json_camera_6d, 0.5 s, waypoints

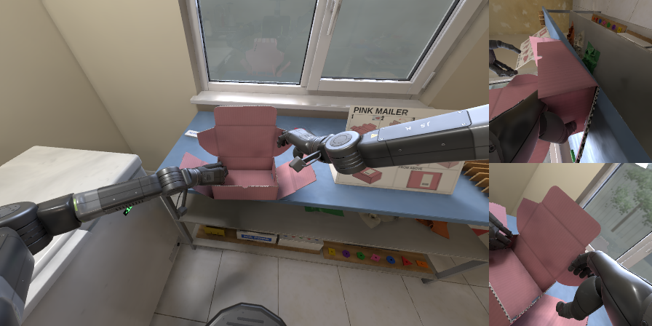R 140 -30 569, -12 40 91, -38 -87 33, 63, tips 15 8 124, 21 85 125, 4 86 125, -12 85 122, -27 88 109. L -105 46 691, 3 -12 99, -100 0 3, 0, tips 13 -40 123, 20 -52 125, 3 -52 124, -12 -52 121, -29 -51 110. Base. Head 6 38. Camera 543, -1 -72 -69
{"right": {"position": [0.140, -0.030, 0.569], "rotation": [-0.919, 0.303, -0.252, -0.376, -0.866, 0.330], "gripper": 0.063, "thumb": [0.015, 0.008, 0.124], "index": [0.021, 0.085, 0.125], "middle": [0.004, 0.086, 0.125], "ring": [-0.012, 0.085, 0.122], "little": [-0.027, 0.088, 0.109]}, "left": {"position": [-0.105, 0.046, 0.691], "rotation": [0.000, 0.993, 0.117, -1.000, -0.003, 0.026], "gripper": 0.000, "thumb": [0.013, -0.040, 0.123], "index": [0.020, -0.052, 0.125], "middle": [0.003, -0.052, 0.124], "ring": [-0.012, -0.052, 0.121], "little": [-0.029, -0.051, 0.110]}, "base": [0.000, 0.000, 0.000], "head": [0.106, 0.664]}

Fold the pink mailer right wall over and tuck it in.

{"right": {"position": [0.144, -0.036, 0.577], "rotation": [-0.975, 0.161, -0.151, -0.203, -0.923, 0.328], "gripper": 0.062, "thumb": [0.015, 0.008, 0.124], "index": [0.021, 0.085, 0.125], "middle": [0.004, 0.086, 0.125], "ring": [-0.012, 0.086, 0.122], "little": [-0.027, 0.088, 0.110]}, "left": {"position": [-0.107, 0.057, 0.699], "rotation": [-0.001, 0.992, 0.127, -1.000, -0.004, 0.023], "gripper": 0.000, "thumb": [0.021, -0.078, 0.100], "index": [0.019, -0.030, 0.114], "middle": [0.005, -0.042, 0.118], "ring": [-0.012, -0.047, 0.119], "little": [-0.027, -0.048, 0.109]}, "base": [0.000, 0.000, 0.000], "head": [0.106, 0.664]}
